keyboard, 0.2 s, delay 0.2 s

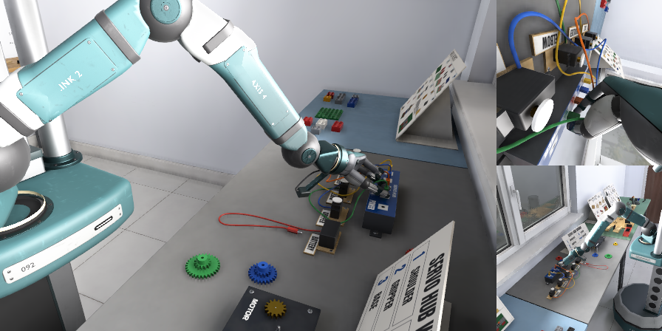R 308 390 689, 79 52 -31, 39 -5 92, 4, tips 15 33 124, 16 62 126, 6 43 71. Base. Camera 452, 0 44 90, 100 -1 0

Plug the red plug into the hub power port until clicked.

> r3 z2 thumb -1 1 0 middle 0 0 2
